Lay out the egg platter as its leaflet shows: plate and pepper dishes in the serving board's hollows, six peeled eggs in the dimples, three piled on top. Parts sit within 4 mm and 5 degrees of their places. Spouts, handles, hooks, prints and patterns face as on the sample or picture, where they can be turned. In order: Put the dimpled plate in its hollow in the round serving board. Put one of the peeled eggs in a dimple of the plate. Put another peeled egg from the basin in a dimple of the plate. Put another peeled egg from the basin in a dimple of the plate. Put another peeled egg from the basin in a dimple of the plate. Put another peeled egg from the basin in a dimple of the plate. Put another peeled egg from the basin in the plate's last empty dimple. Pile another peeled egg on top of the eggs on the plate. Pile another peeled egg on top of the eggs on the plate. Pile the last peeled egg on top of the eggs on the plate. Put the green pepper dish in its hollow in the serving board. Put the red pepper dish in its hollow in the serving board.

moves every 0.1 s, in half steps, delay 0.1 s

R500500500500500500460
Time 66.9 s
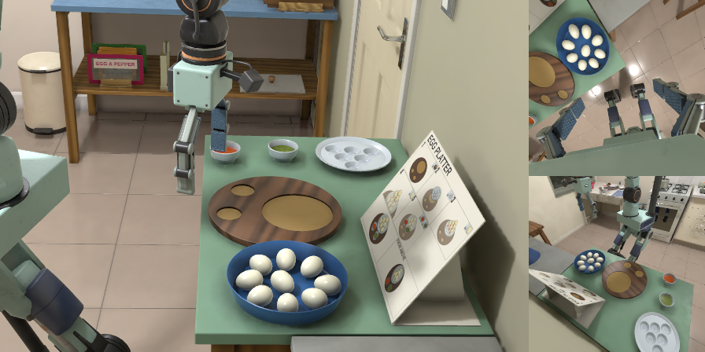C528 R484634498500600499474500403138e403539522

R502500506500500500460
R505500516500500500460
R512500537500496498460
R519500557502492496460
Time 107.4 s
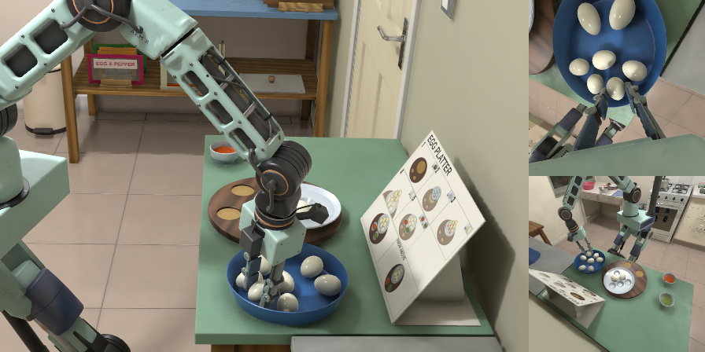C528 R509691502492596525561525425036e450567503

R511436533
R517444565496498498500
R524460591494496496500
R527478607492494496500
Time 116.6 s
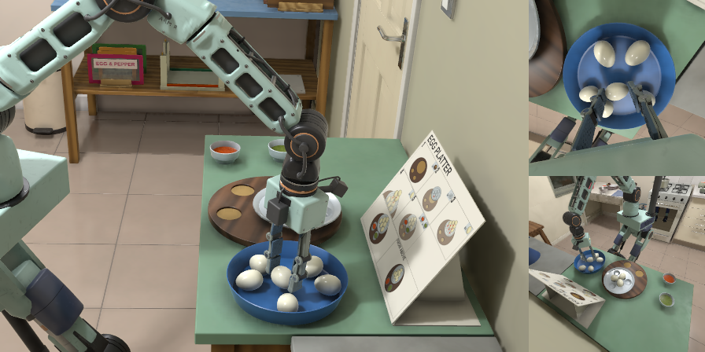C528 R520692516494600507565509425048e455569518

R499452556500498500500
R496468586498496498500
R495486608496494498500
R494496622496492498500
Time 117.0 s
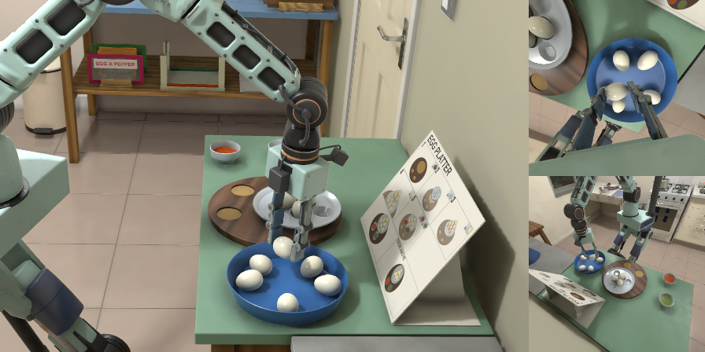C528 R520682527495600506566508425048e451564524

R496500624496492496500
R496500620498492496500
R497502616498492498500
R498506596498496498500
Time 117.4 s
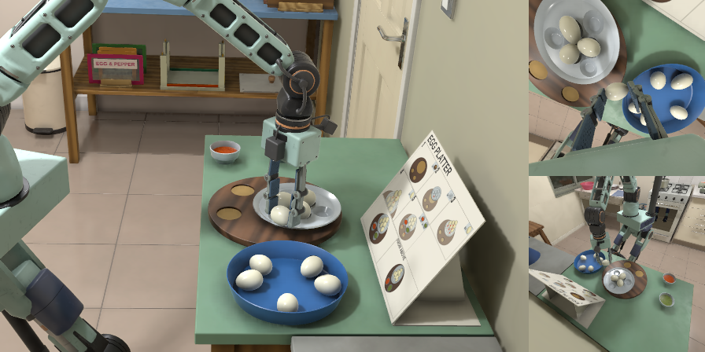C528 R520682554497600503571504429048e450564537

R497512572500498498500
R498516544
R499516520
R500510506
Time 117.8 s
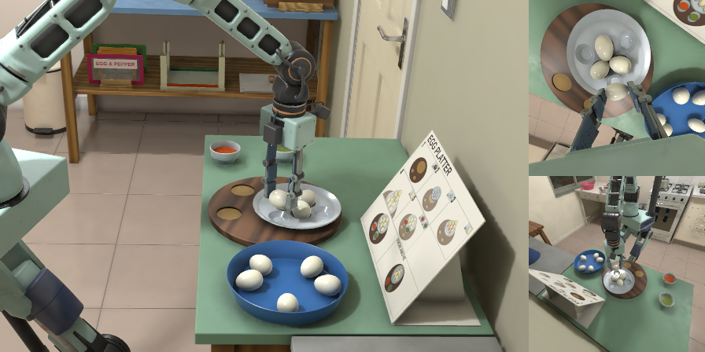C528 R519684571498600502572503431048e451567545

hold
R500500500
hold
hold
hold
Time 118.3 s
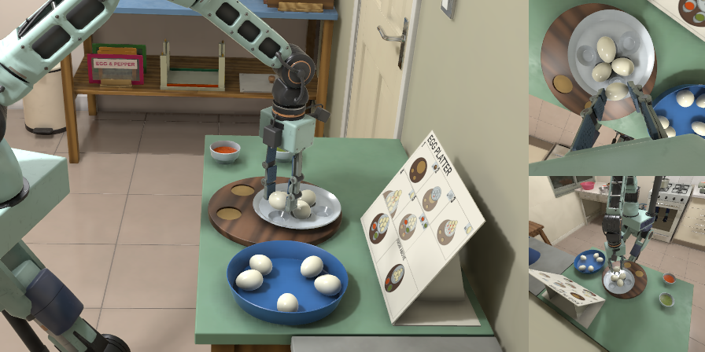C528 R519686572498600503572503431048e452568545

R500510500
R500520500498498498500e503508514
R500526500
R500526500
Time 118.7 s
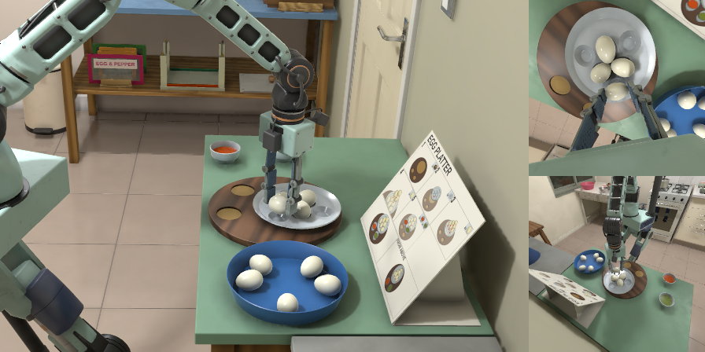C528 R519689572499600502573502432048e452568546

R500520500
R500512500
R500504500
hold
